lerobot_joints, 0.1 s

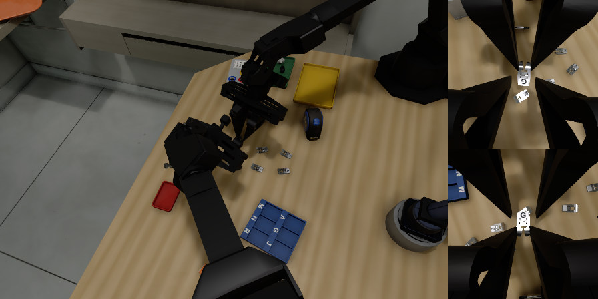R joints 48 30 76 14 54 144, 404 -24 85, 9 39 -92, 98 -21 1, 15. L joints 41 37 70 39 61 101, 413 9 85, -16 -59 -79, -97 26 0, 28. Camera 228 331 645, 30 -45 -84, -89 -45 -7
{"right_j1.pos": 48.4, "right_j2.pos": 30.4, "right_j3.pos": 76.1, "right_j4.pos": 13.7, "right_j5.pos": 53.6, "right_j6.pos": 144.0, "right_grip.pos": 23, "left_j1.pos": 41.5, "left_j2.pos": 36.6, "left_j3.pos": 70.1, "left_j4.pos": 38.7, "left_j5.pos": 60.6, "left_j6.pos": 100.8, "left_grip.pos": 42}

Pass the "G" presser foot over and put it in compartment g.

{"right_j1.pos": 48.4, "right_j2.pos": 30.4, "right_j3.pos": 76.1, "right_j4.pos": 13.7, "right_j5.pos": 53.6, "right_j6.pos": 144.0, "right_grip.pos": 8, "left_j1.pos": 41.7, "left_j2.pos": 37.2, "left_j3.pos": 69.7, "left_j4.pos": 38.9, "left_j5.pos": 60.4, "left_j6.pos": 100.4, "left_grip.pos": 42}
